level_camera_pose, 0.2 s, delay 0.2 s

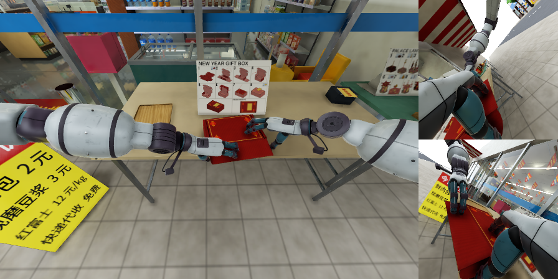R 231 470 427, -34 92 21, -79 -40 47, 106, tips 21 -1 154, 30 125 155, 6 127 154. L 47 480 338, 38 87 30, -92 39 5, 102, tips 21 3 153, 30 -118 154, 5 -120 154. Base. Head 0 48. Camera 1345, 0 74 67, 100 0 0
R558617357466592521421460547106t500500500i500500500m500500500 L512620335538587530408539505102t500500500i500500500m500500500 B500500500 E500500

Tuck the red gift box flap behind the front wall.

R559616356490599506415488551089i500495501m501490501 L513618330523597498406522475100t500499500i500501501m500501500
